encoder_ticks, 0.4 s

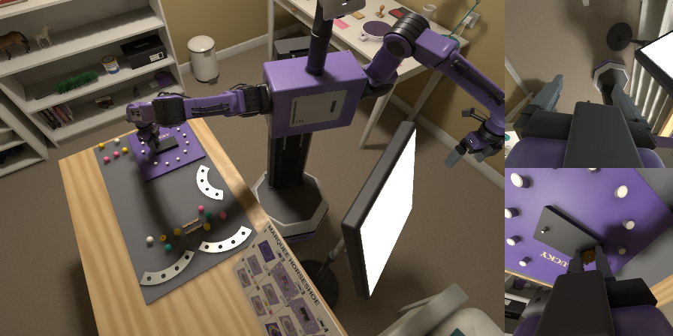R joints 135 55 -95 101 85 -64 166, -55 -666 61, 0 0 -100, 88 -47 0, 25. L joints 160 -16 -37 105 50 -81 -19, 438 390 306, 0 0 -100, 0 -100 0, 94. Torso joints 738. Base. Camera 834 -356 1060, -56 8 -83, 19 98 -3
3584,2672,971,3192,3017,1325,3933,25,3864,1869,1631,3246,2612,1121,1834,94,738,0,0,2048

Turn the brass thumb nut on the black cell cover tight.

3591,2670,967,3194,3011,1328,3432,40,3864,1869,1631,3246,2612,1121,1834,94,738,0,0,2048
